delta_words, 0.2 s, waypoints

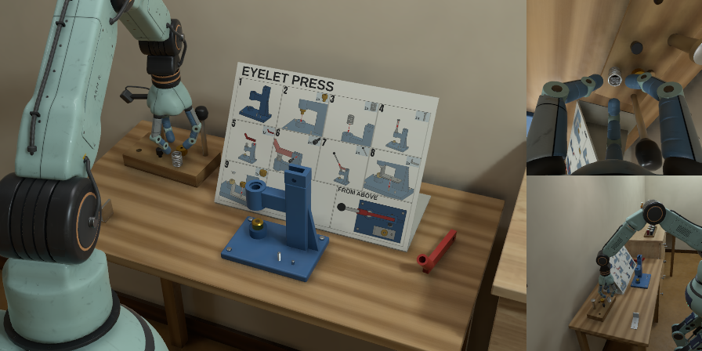R -227 876 1340, 0 100 0, 57 0 82, 34, tips 0 -25 146, 22 12 146, -22 12 146. Base. Camera 1748, -2 59 81, 100 4 0

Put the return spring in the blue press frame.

R down 17 away 1 tipaway 0 close 1t500500500i501501500m500500500 B500500500
